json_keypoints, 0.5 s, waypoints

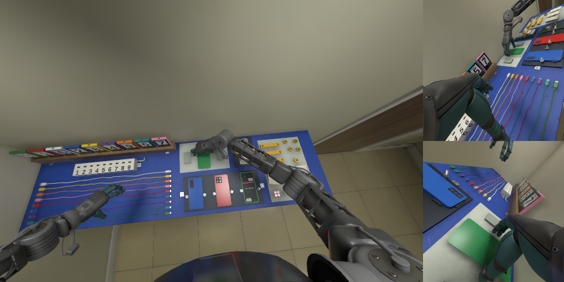R 457 5 16, 8 2 -100, 4 100 2, 87, tips 15 -4 124, 23 98 126, 6 98 125, -10 40 66. L 252 414 155, 0 0 -100, -82 57 0, 96, tips 15 12 123, 21 -106 124, 4 -106 125, -13 -107 122. Base. Head -9 69. Camera 215 -8 818, 36 -5 -93, -15 -99 0
{"right": {"points": [447.5, 2.4, 135.9, 455.2, -49.1, 15.2, 459.5, 58.1, 17.4], "thumb": [15.0, -4.5, 124.4], "index": [23.5, 98.0, 125.7], "middle": [6.5, 97.8, 125.4], "ring": [-10.2, 40.3, 66.2]}, "left": {"points": [252.6, 414.8, 275.4, 204.4, 447.3, 155.5, 299.9, 381.5, 155.4], "thumb": [15.0, 12.0, 123.1], "index": [21.1, -105.7, 124.2], "middle": [4.0, -106.2, 125.3], "ring": [-12.5, -106.9, 121.5]}, "base": [0.0, 0.0, 0.000], "head": [-0.151, 1.199]}

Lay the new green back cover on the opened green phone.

{"right": {"points": [449.7, 1.4, 127.9, 458.0, -45.8, 7.0, 460.7, 54.2, 9.6], "thumb": [15.1, 1.0, 124.3], "index": [23.5, 94.0, 125.7], "middle": [6.5, 92.8, 125.4], "ring": [-10.2, 39.5, 66.7]}, "left": {"points": [252.7, 414.5, 275.1, 204.5, 447.0, 155.2, 300.0, 381.1, 155.1]}, "base": [0.0, -0.2, 0.000], "head": [-0.153, 1.199]}
